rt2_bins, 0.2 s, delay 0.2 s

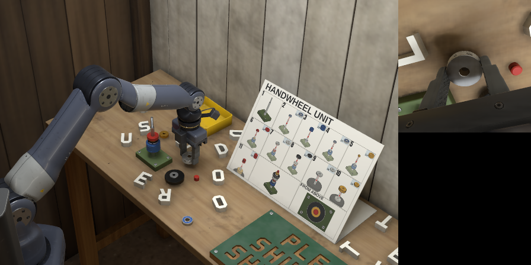R 408 -472 853, 0 1 -100, -80 -60 -1, 44. Base. Camera -1140 -375 2153, 79 -6 -61, -8 -100 0

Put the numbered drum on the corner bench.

0 128 128 125 128 128 128 175 128 128 128
